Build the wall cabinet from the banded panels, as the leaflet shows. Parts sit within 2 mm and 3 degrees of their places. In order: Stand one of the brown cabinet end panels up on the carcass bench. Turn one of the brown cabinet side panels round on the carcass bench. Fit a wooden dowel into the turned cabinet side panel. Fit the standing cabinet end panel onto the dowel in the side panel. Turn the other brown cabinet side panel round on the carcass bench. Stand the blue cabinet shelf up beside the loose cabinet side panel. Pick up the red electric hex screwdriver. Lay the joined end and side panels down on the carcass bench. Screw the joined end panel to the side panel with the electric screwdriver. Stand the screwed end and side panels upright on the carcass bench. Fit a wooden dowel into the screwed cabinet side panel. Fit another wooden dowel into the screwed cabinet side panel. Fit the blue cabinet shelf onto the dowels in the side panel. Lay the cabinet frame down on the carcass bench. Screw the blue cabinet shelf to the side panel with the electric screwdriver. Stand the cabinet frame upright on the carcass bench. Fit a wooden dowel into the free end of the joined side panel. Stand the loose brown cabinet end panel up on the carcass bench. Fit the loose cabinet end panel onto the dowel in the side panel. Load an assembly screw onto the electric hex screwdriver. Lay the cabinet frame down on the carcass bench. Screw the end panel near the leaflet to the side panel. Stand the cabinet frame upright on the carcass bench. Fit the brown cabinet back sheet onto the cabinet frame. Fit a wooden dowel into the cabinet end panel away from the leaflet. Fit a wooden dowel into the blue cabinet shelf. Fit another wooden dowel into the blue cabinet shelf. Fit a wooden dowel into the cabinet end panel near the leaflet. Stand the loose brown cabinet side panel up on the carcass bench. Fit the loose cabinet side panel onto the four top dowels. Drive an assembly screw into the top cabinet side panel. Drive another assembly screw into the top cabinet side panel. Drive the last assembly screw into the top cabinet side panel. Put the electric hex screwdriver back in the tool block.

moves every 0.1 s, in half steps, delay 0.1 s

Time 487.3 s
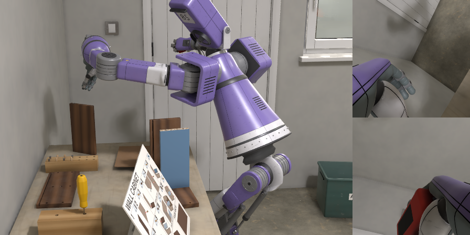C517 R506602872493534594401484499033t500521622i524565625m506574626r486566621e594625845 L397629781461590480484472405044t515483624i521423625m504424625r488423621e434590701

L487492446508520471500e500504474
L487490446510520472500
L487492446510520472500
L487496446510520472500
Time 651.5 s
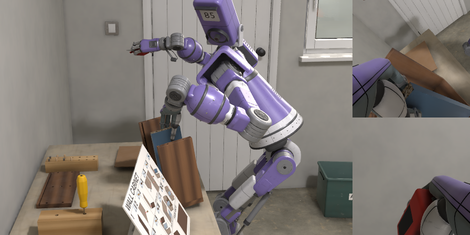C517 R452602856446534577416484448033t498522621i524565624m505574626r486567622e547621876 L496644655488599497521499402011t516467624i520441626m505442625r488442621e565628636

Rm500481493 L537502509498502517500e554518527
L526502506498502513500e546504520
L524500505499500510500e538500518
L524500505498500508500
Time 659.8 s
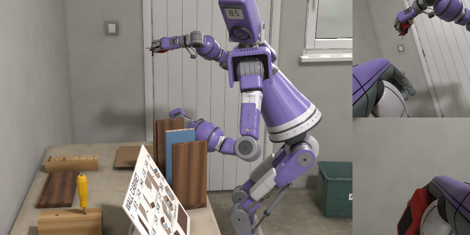C517 R476602875445534576417484447033t498522621i524565624m506574626r486567622e571622896 L503672779512571570536562431040t515481624i521426625m504425625r488425622e569671691

L445514562473518483500
L445512562474518482500
Rt510548479 L447512561473518480500
L446512559472516481500
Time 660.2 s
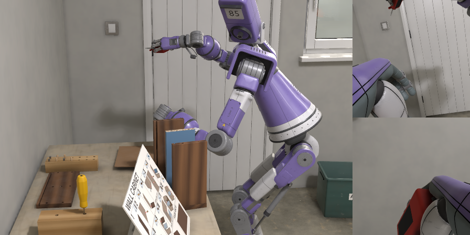C517 R476602875445534576417484447033t498522621i524565624m506574626r486567622e571622896 L492676793532580551532541415040t515481624i521426625m504425625r488425622e541668701

L448510546470514487500
L448506535468512488500
L453502514466506491500
L455498497463502495500
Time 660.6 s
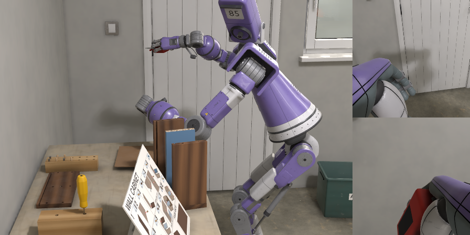C517 R476602875445534576417484447033t498522621i524565624m506574626r486567622e571622896 L481678801546584528526517405040t515481624i521426625m504425625r488425622e521658717

L460494481462500498500
L465492469463498499500
L468492463465496503500
L466492459463494504500
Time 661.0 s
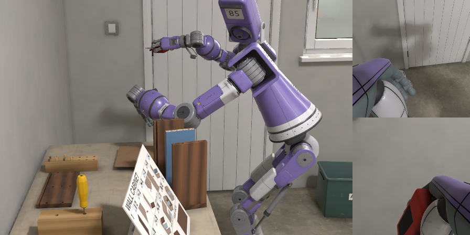C517 R476602875445534576417484447033t498522621i524565624m506574626r486567622e571622896 L473677795548588503527489404040t515481624i521426625m504425625r488425622e510647723

L465492457461496503500
L466490459462496502500
L467492461463496504500
L469494460463496504500
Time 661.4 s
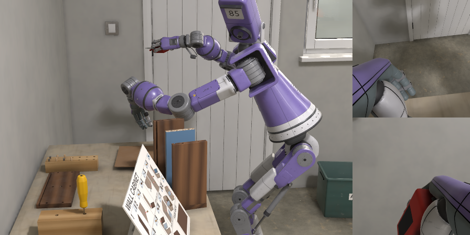C517 R476602875445534576417484447033t498522621i524565624m506574626r486567622e571621896 L466675785546586480530463412040t515481624i521426625m504425625r488425622e504637725

L469494460462496502500e478448519
L469500460464496501500e480448522
L474522457471498502500
L482544458480498502500
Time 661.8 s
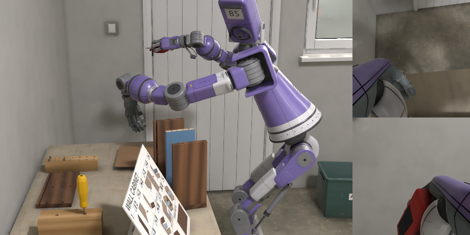C517 R476602875445534576417484447033t498522621i524565624m506574626r486567622e571622896 L459675775546579459534441426040t515481624i521426625m504425625r488425622e500627730

L493548470
L499538482496500502500
L500522491
hold
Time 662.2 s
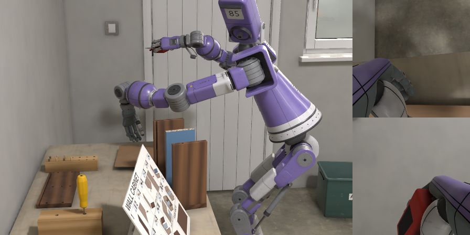C517 R476602875445534576417484447033t498522621i524565624m506574626r486567622e571622896 L457684769546576454535437431040t515481624i521426625m504425625r488425622e501629731

hold
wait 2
L505500502 B502501500
L509500504 B504503500
L512500505 B506504500
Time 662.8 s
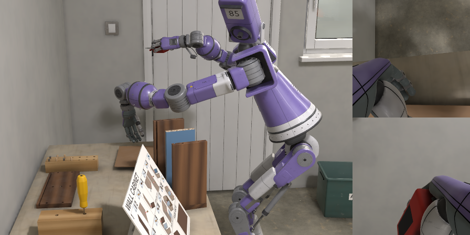C517 R476602875444534576417483447033t498522621i524565624m506574626r486567622e571622896 L457684769546576454535437431040t515481624i521426625m504425625r488425622e500629730

L519500506 B509505500
L523500508 B511506500
L524500510 B511507499
L525500509 B511507499
